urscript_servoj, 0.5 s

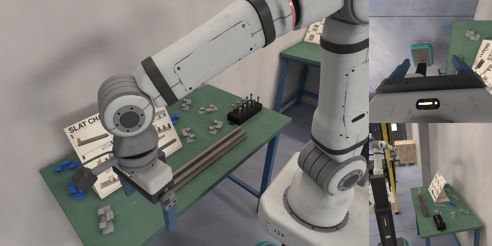R joints 29 7 107 0 66 -29, 444 -213 382, 0 0 -100, 0 -100 0, 110. Torso joints 598. Base. Camera 600 56 782, -57 -58 -58, -67 74 -6
servoj([0.5052, 0.1217, 1.8684, -0.0013, 1.1517, -0.5049])
rq_move(0)
set_torso([0.598])
set_base([0.000, 0.000, 0.0000])

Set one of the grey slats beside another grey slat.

servoj([0.5111, 0.1320, 1.8603, 0.0000, 1.1544, -0.5030])
set_base([0.072, -0.010, -0.2346])
